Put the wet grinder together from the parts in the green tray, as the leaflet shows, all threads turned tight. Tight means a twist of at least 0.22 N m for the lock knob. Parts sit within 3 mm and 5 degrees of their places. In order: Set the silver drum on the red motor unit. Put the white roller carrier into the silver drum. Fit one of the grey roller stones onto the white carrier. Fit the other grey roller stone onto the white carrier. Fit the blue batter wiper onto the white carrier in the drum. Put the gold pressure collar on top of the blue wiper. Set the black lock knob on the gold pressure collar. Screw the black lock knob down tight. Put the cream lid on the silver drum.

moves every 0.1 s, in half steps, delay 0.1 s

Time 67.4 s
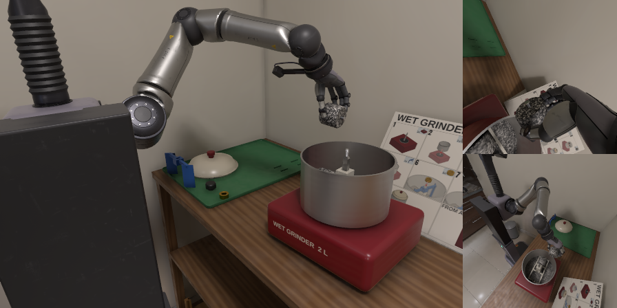C522 R557554445513598487571500571050t513508605i518571605m503571606r489569602e471499464

B473539464
B479530472
B487518483
hold
hold
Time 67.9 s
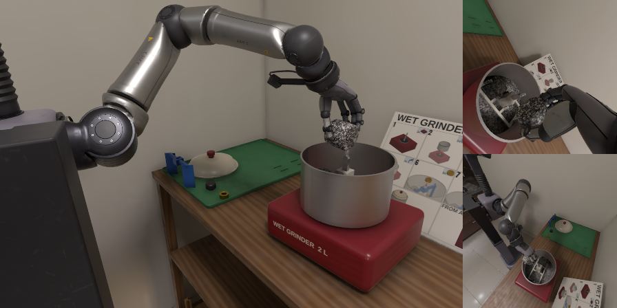C522 R551553408512598486578499562050t513508605i518571605m503571606r489569602e468499438

hold
hold
hold
hold
hold
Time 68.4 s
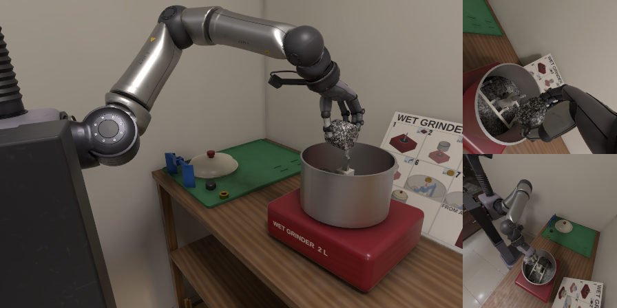C522 R551554409512598486579500562050t513508605i518571605m503571606r489569602e468499438

R498498502
hold
hold
hold
hold
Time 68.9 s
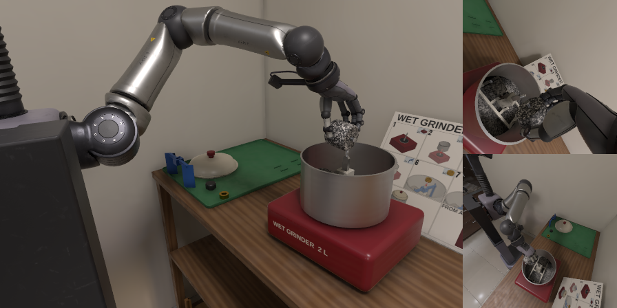C522 R551554409512598485578500562050t513508605i518571605m503571606r489569602e468499438

R514498502
R533502506
R555506507
R568508509
R564506508
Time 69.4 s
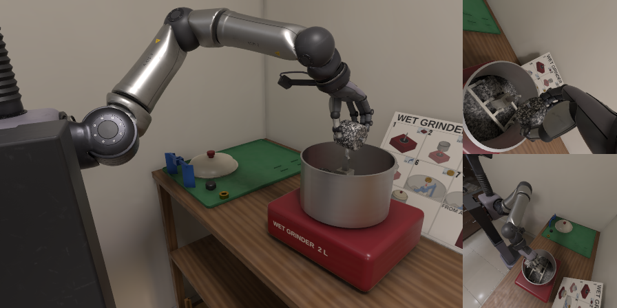C522 R556554409512598485579500562050t513508605i518571605m503571606r489569602e471500436

R551504507
R529500504e527520492
R512498502
hold
hold
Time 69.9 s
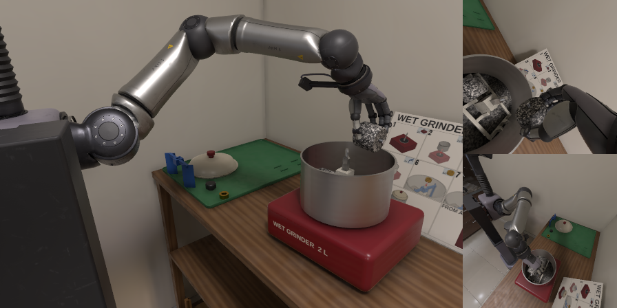C522 R567556410511598485579500562050t513508605i518571605m503571606r489569602e479504433

hold
R496520501495498495500
R496546503491498493500
R496576503491498493500
R496592503493498495500
R498600500e522524501
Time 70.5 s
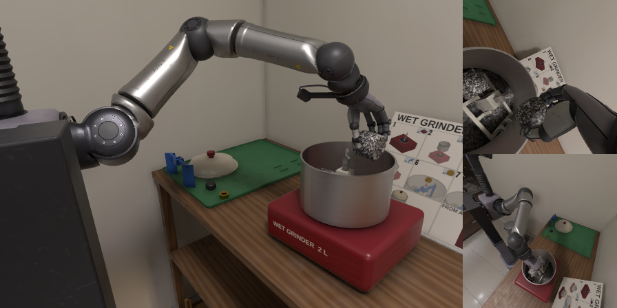C522 R567563411515597482578500563050t513508605i518571605m503571606r489569602e479506434

R498598498498500498500
R498582498
R496564501
R496546501502500500500
R496536501
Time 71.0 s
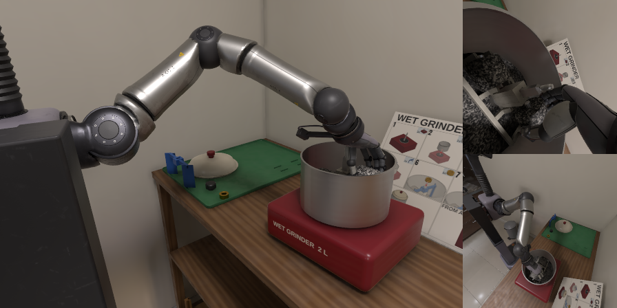C522 R567583410516597480578500563050t513508605i518571605m503571606r489569602e484510434

R496532501502500502500
R498528500502500502500
R498518500
hold
hold
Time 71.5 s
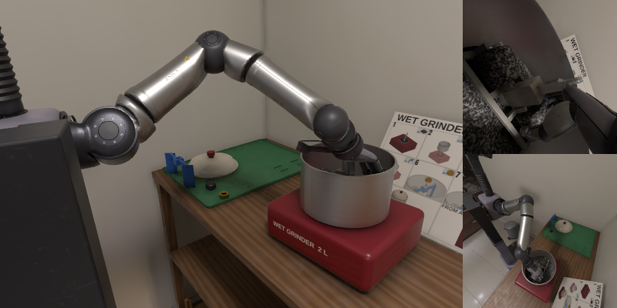C522 R567591410515597482578500563050t513508605i518571605m503571606r489569602e486513432

hold
R498498500t499517498i499490499m501494499
R500498502t500506500i500497500m500498500r500499500
Rt500499500i500501500m500501500r500501500
Rt500498500i500502500m500502500r500503500
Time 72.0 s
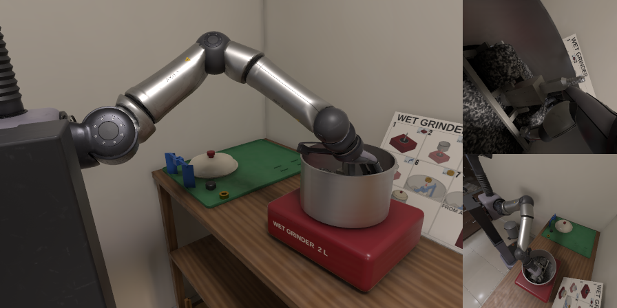C522 R568591410515597482578500563051t513507605i518571605m503571606r489569602e487513432

Rt500498500i500504500m500504500r500504500
Rt500497500i500505500m500505500r500505500
Rt500492500i500507500m500507500r500508500
Rt499494500i500505500
Rt499496500
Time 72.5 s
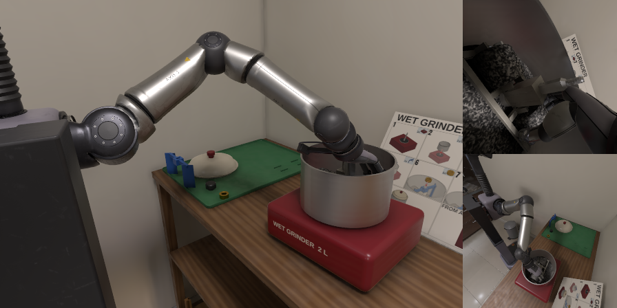C522 R568591411515597482578500563064t513501605i518578605m503578606r489577602e487513432

Rt499500500
hold
R498492500
R498468500
R496436501
R494402503500498500500
R489380508500494502500
